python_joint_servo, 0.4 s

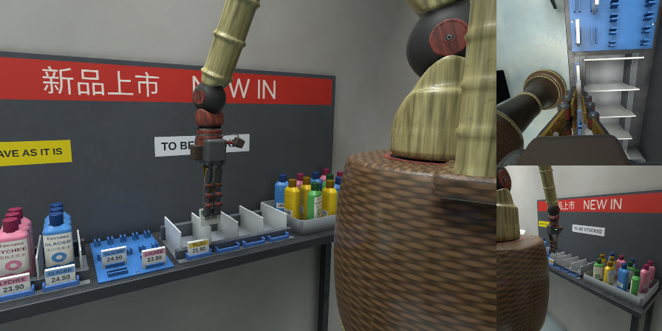R joints -6 18 44 93 1 24 -60, 531 54 126, 0 0 -100, 91 -42 0, 8. Torso joints 417. Base. Camera -35 662 368, 58 -80 -16, -81 -59 0
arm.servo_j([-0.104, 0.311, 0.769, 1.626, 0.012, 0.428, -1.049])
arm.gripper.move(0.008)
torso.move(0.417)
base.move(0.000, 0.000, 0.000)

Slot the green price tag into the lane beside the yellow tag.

arm.servo_j([-0.027, 0.343, 0.815, 1.635, -0.010, 0.346, -1.107])
arm.gripper.move(0.000)
